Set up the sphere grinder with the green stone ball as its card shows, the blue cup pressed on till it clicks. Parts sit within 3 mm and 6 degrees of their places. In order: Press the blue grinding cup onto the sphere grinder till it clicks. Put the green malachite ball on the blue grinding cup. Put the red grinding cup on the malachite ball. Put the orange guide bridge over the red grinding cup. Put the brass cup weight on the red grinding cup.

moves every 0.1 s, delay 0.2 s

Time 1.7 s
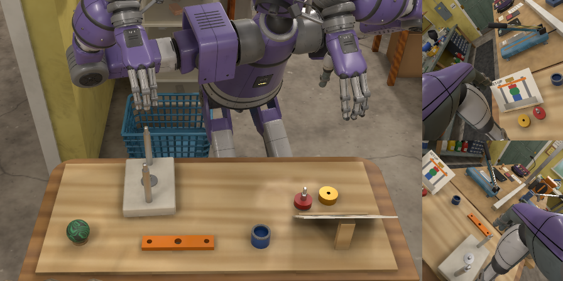C541 R466669487500600500530500404096t515488623i521606624m504606625r487607622e424683533 L566666475500600500470500596096t515512623i521394624m504394625r487393622e623644529

hold
B501499496
B502495487
B504490474
B506484460
B507479447
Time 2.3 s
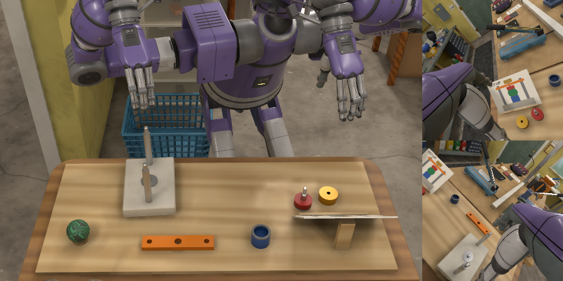C541 R463669488500600500527500404096t515488623i521606624m504606625r487607622e423683534 L563666473500600500473500596096t515512623i521394624m504394625r487393622e622644528

B508475437
B509472430
B510470425
B511469422
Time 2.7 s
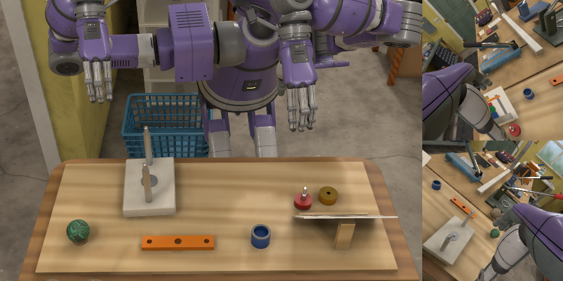C541 R439669496500600500512500401096t515488623i521606624m504606625r487607622e409683545 L536666465500600500488500599096t515512623i521394624m504394625r487393622e605644512

B511468420
B510468421
B509471426
B508474432
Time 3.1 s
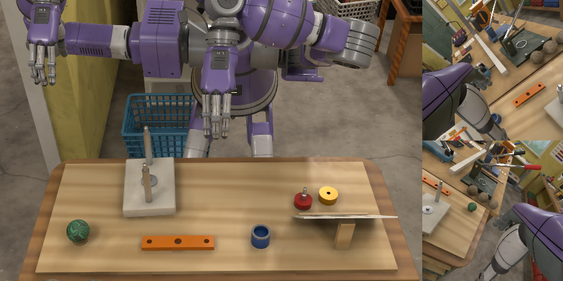C541 R409669512500600500490500401096t515488623i521606624m504606625r487607622e391683568 L497667461500600500510500599096t515512623i521394624m504394625r487393622e575644492

B508477441
B507481453
B505486465
B503492478
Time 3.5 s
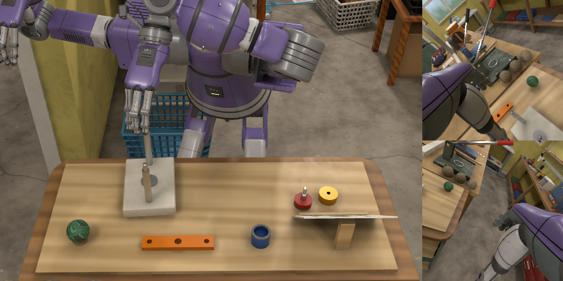C541 R387669532500600500471500404096t515488623i521606624m504606625r487607622e379683591 L464666466500600500529500596096t515512623i521394624m504394625r487393622e544644480

B501497491
hold
hold
hold
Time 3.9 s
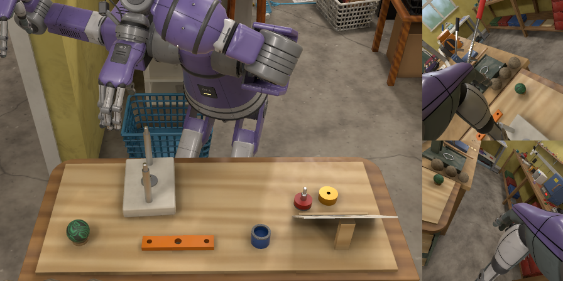C541 R381669539500600500466500406096t515488623i521606624m504606625r487607622e376683600 L454666468500600500534500594096t515512623i521394624m504394625r487393622e533644478

hold
L508506496500502500500t500497501i500503501m500503500r500503500
L518512491500505500500t500492501i500508501m500509500r500509500
L530519486500509500500t500488501i500511501m500512500r500512500
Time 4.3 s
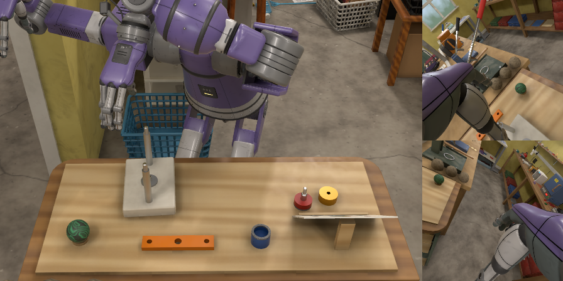C541 R382669538500600500466500406096t515488623i521606624m504606625r487607622e376683599 L455667468500600500534500594096t515512623i521394624m504394625r487393622e533644478

L537524483500511500500t500488500i500512500m500512500r500512500
L541528481500513500500t500489500i500511500m500512500r500512500
L542528480500515500500t500488500i500511500m500512500r500512500e554531495
L542529480501516500500t500492500i500503500m500502500r500506500e556531501
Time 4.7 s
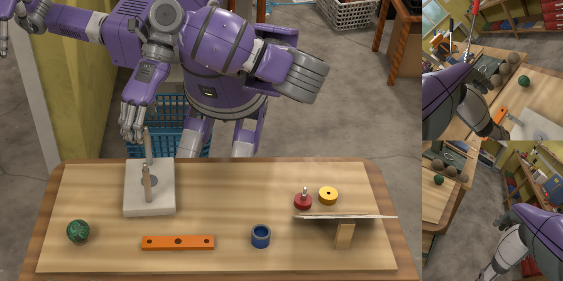C541 R382669538500600500466500406096t515488623i521606624m504606625r487607622e376683599 L467675462500600500546500589075t515498624i521409626m504408625r488408622e546652473

L543529480501517500500t501475497i500512499m500506499r500505500
L543529480500518500500t500498500i500503500m500503500r500502500
L543529479500518499500t501487498i500510499m500508499
L542529480500517499500t499510501i500497500m500501500
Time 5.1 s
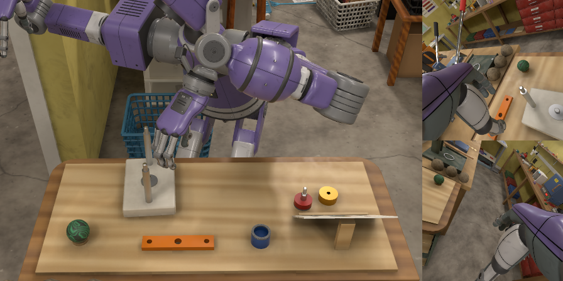C541 R382669538500600500466500406096t515488623i521606624m504606625r487607622e376683599 L485687454499600500565500576045t516479624i521421625m504417625r488417622e568665473

L542530480500517500500
L542530480500517500500t499509501m500498501
L542529480500517500500
L542530480500516500500
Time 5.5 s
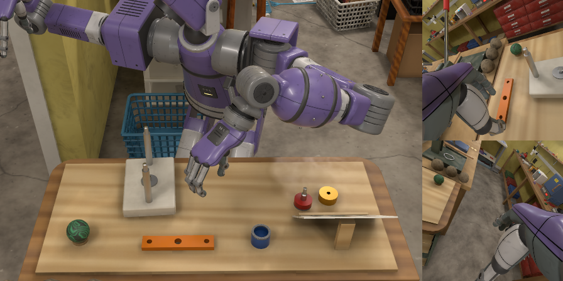C541 R382669538500600500466500406096t515488623i521606624m504606625r487607622e376683599 L502699446500600500582500558052t515486624i521419625m504419625r488418622e586678480

L540529481500515500500e520510518
L536527483500512499500
L530524486500510499500
L522520490500507499500
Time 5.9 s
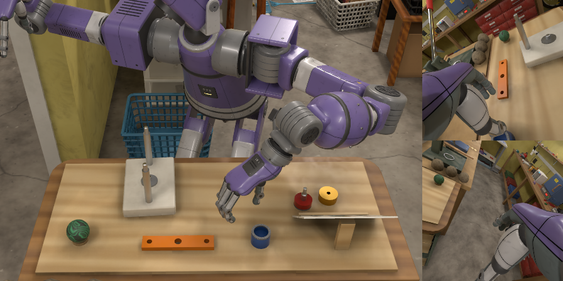C541 R382669538500600500466500406096t515488623i521606624m504606625r487607622e376683599 L519711438499600500592501538053t515487625i521419625m504419626r488418622e597685488

L515514493500504500500
L507508496
hold
hold
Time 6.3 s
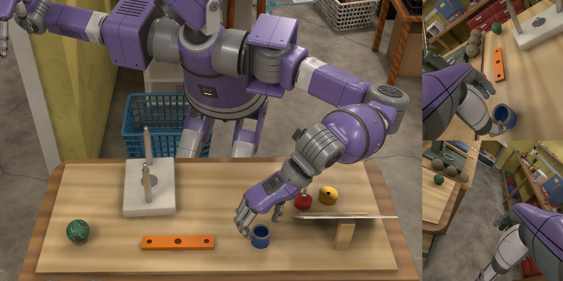C541 R382669538500600500466500406096t515488623i521606624m504606625r487607622e376683600 L528718435500600501595500530053t515487625i521419625m504419626r488418622e600687491

hold
L500510501t500498500i500501500m500501500r500503500
L501519501t501491499i500504500m500503499r500506500
L501522501t500497500i500502500m500502500r500502500
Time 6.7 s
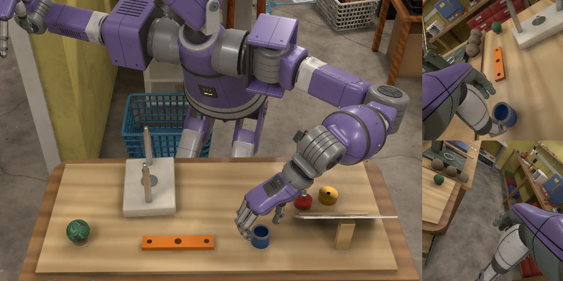C541 R382669538500600500466500406096t515488623i521606624m504606625r487607622e376683600 L527719434500600500595500530053t515487625i521419625m504419626r488418622e600687491

L500517500499500500500t500497500i500502500r500503500
L500510500t501485497i500509499m500505499
Lt500499500i500502500m500502500
Lt500495499i500502500m500502500r500504500
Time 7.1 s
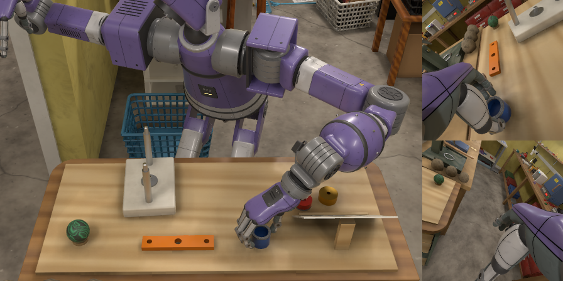C541 R382669538500600500466500406096t515488623i521606624m504606625r487607622e376683600 L528727435500600500595500530045t515482624i521422625m504421625r488422622e601689493

Lt500504501i500499501m500502501r500503500
L500500500m500505500r500505500
Lm500505500r500505500
Lt500499500i500502500m500501500
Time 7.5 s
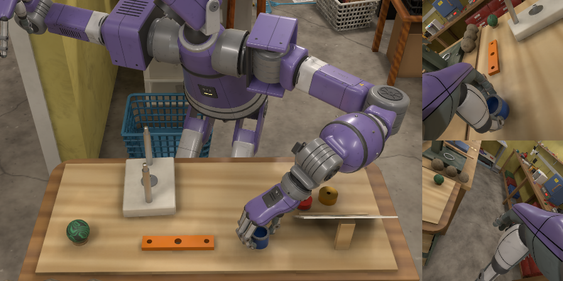C541 R382669538500600500466500406096t515488623i521606624m504606625r487607622e376683600 L528727435500600500595500530040t515479624i521424626m504425625r488426622e601689493

Lt501486497i500509498m500503499
Lt502475494i500515497m500506498
Lt501484496i500509498m500504498
Lt501483496i499511498m500506498
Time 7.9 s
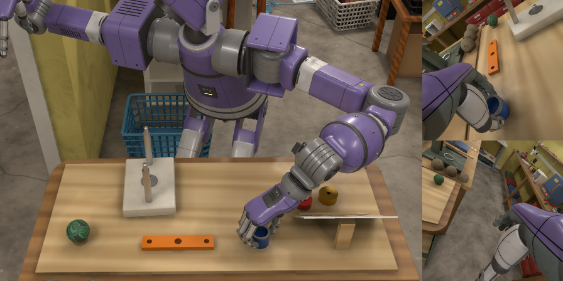C541 R382669538500600500466500406096t515488623i521606624m504606625r487607622e376683600 L528727435500600500595500530035t516477624i521427625m504427625r488431622e601689493

Lt501479494i499513497m500507498
Lt501478494i499514497
Lt502476493i499516497m501509498r500502500
L500498500
L499488501i499516496
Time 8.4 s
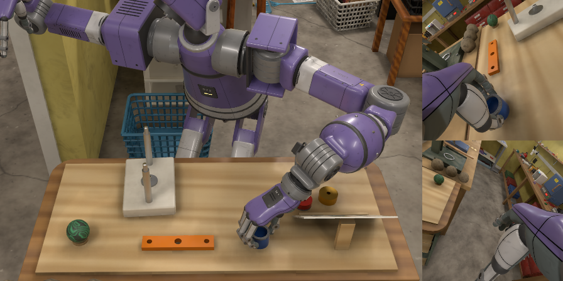C541 R382669538500600500466500406096t515488623i521606624m504606625r487607622e376683600 L528727435500600500595500530034t515476624i521427625m503427625r488431622e601689493

L495476503500501500500
L486463509500503500500
L476457515500505500500t502474492m501509497e489486487
L468457520500506500500t502470490i499518495m501510497e484486484
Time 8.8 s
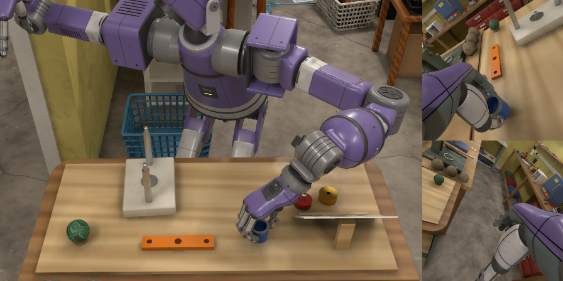C541 R382669538500600500466500406096t515488623i521606624m504606625r487607622e376683599 L527721435500600500596500530034t515476624i521427625m504428625r488433622e601688492

L464460523500507499500t503467488i499520494m500511496e480487481
L461465525501508500500t503466487i499521494m500512496e477488480
L458468527501509500500e473486478
L456471528500510500500e470486479
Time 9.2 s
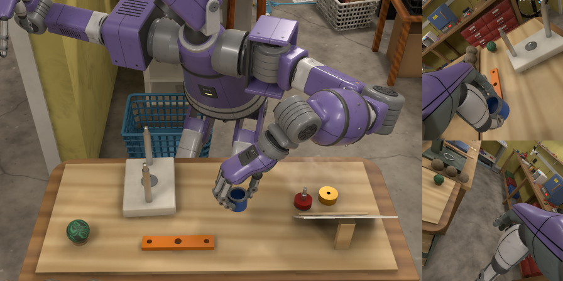C541 R382669538500600500466500406096t515488623i521606624m504606625r487607622e376683599 L513704444501600499598500521033t515476624i521427625m503428625r488433622e595683486

L454475529500510500500e468486480
L452479530500510501500e465485481
L452485531500509500500
L451492531500509500500
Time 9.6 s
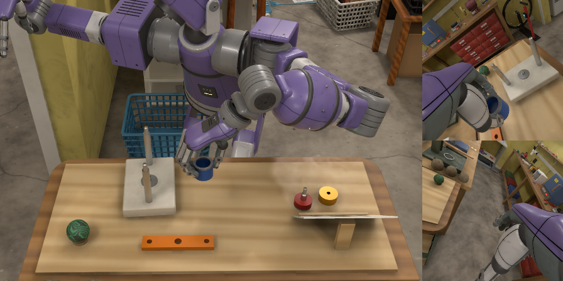C541 R382669538500600500466500406096t515488623i521606624m504606625r487607622e376683599 L495693455501600500600499507033t515475624i521427625m503428625r488433622e583677477

L452501530500508501500
L454516529501508501500
L462530524501506500500e473506491
L473538517500504500500
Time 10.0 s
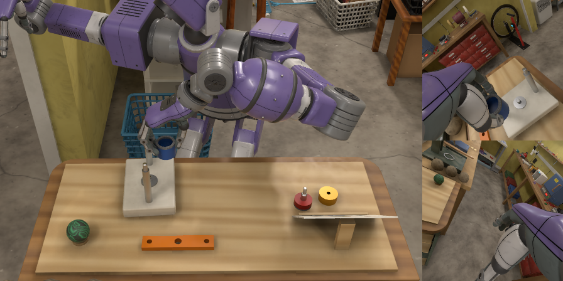C541 R382669538500600500466500406096t515488623i521606624m504606625r487607622e376683599 L475691467500600499600500495033t515475624i521427625m503428625r488433622e567673470

L484540510
L493534505
L498525502
L500513500
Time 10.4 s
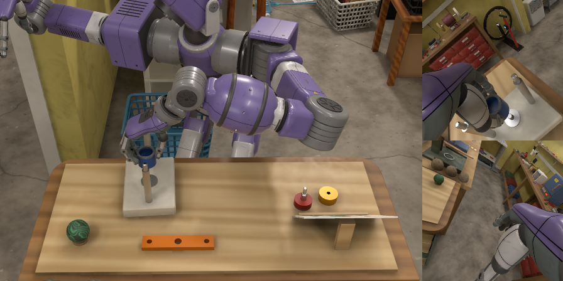C541 R382669538500600500466500406096t515488623i521606624m504606625r487607622e376683599 L465706474501600500600499490033t515475624i521427625m503428625r488433622e559677467

hold
L500500500
hold
L500501500t504461483i499525492m502514495
L502504500500500501500t506453476i499530489m502517494
L503508500t506452475i499531489m501518494
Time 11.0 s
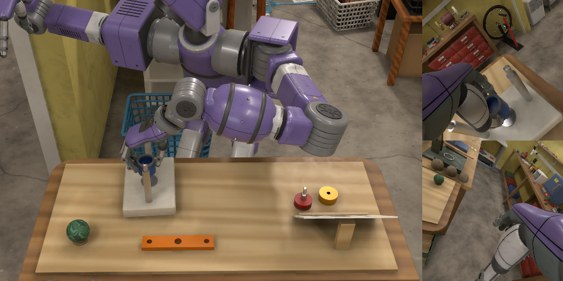C541 R382669538500600500466500406096t515488623i521606624m504606625r487607622e376683599 L464711474500600500600500490033t515475624i521427625m503428625r488433622e559681467

L503509500t506452474
L501509500i498531488m501518493
L500508500
L500508500
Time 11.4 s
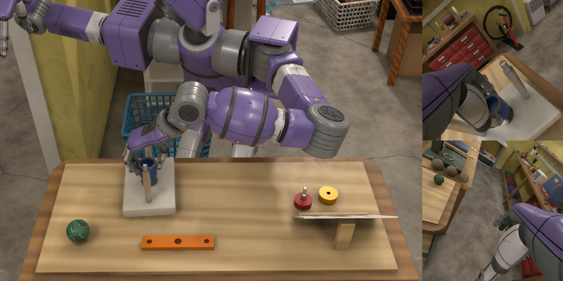C541 R382669538500600500466500406096t515488623i521606624m504606625r487607622e376683599 L465713474500600500600500490032t515474624i522427625m503427625r488433622e561683467

L500509500
L500511500
L500512500
L500512500500500501500
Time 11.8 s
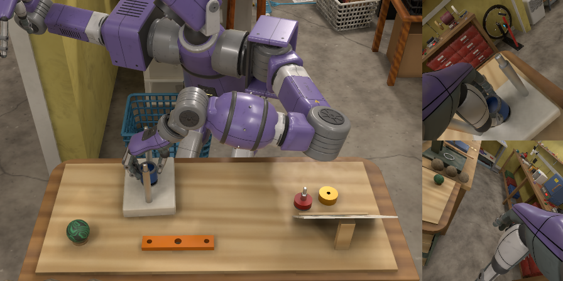C541 R382669538500600500466500406096t515488623i521606624m504606625r487607622e376683599 L465717474500600500600500490032t515474624i520427625m503427625r488433622e561685467

L500514500
L500516499501500499500t506452474i500531489m502517495e503504501
L500516499
L500516499
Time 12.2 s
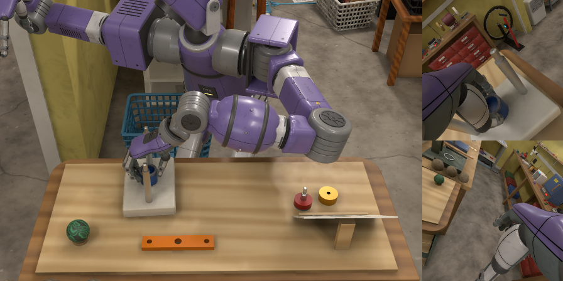C541 R382669539500600500466500406096t515488623i521606624m504606625r487607622e376683599 L465719474498600499599502490032t515475624i520427625m503428625r488433622e562687467

L500517499
hold
hold
L500511499
L500506500
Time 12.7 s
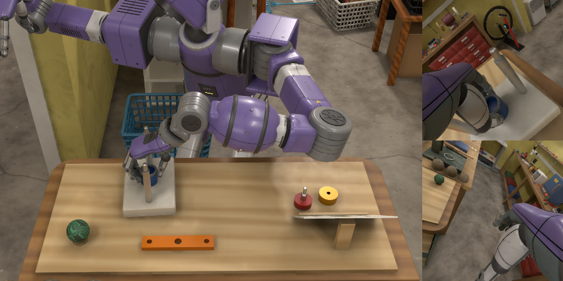C541 R382669539500600500466500406096t515488623i521606624m504606625r487607622e376683600 L465719474498600499599502490032t515475623i519427625m503428625r488433622e563686468

L499501500
L500497500
hold
hold
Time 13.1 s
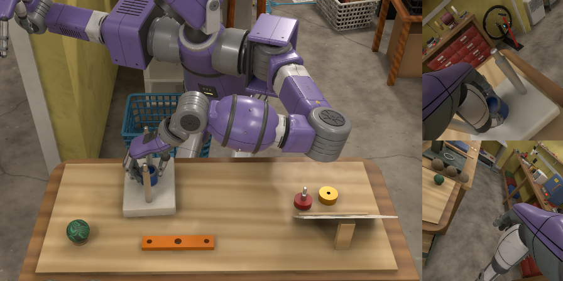C541 R382669538500600500466500406096t515488623i521606624m504606625r487607622e376683600 L465719474499600500599501490032t515475624i519427625m503428625r488433622e562686468

L499498500
hold
Lt504462484i501524493m501513496
L500499500t501486497i501508499m501505499
Lt500501500i499499500m500499500r500499500
L500499500i499499500m500498500r500498500
L500499500t500501500i499498500m500498500r500497500
L500498500t500501500i499498500m500498500r500497500
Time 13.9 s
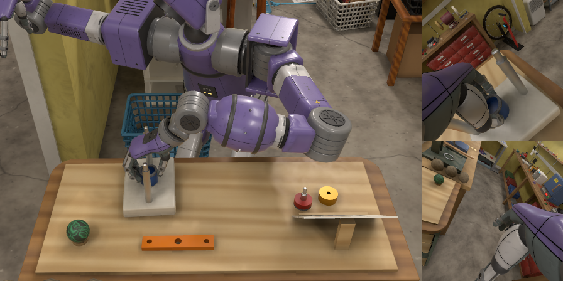C541 R382669538500600500466500406096t515488623i521606624m504606625r487607622e376682600 L465719474499600500600501490035t516476624i520426626m503427626r488433622e562686468

L500496500t500505500i500495500m500495500r500493500
L500488500t500513500i501490500m501490500r500488500
L499478500t500514500i501488500m501488500r500486500
L498465498t500509500i501492500m501493500
